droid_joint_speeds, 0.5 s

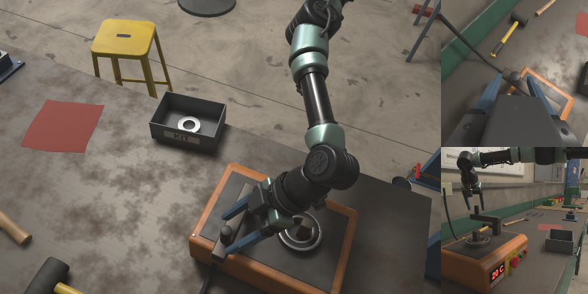R joints -35 97 -110 40 -105 82 -88, 540 437 240, 56 -14 -82, -25 -97 0, 56. Torso joints 675. Camera 670 677 867, -23 -55 -80, -94 35 3

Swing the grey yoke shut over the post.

[-0.01, -0.04, -0.01, -0.07, -0.01, -0.04, -0.03, 0.30, 0.000]
